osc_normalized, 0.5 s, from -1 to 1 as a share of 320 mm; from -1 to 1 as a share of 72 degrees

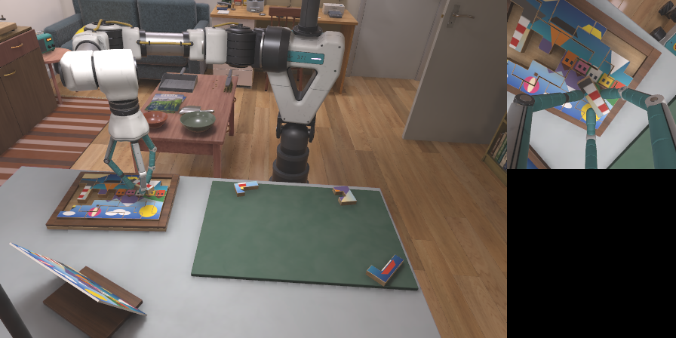R 505 -355 74, 0 0 -100, -21 98 0, 27, tips 0 -20 199, 19 11 199, -16 8 199. Base. Camera 1127 24 615, -81 -13 -58, -18 98 4

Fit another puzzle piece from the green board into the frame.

[0.018, -0.374, -0.023, -0.004, -0.001, -0.554, 0.86, 0.000, 0.000, 0.000, 0.000, 0.000, 0.000, 0.000, 0.000, 0.000, 0.000, 0.000, 0.000]
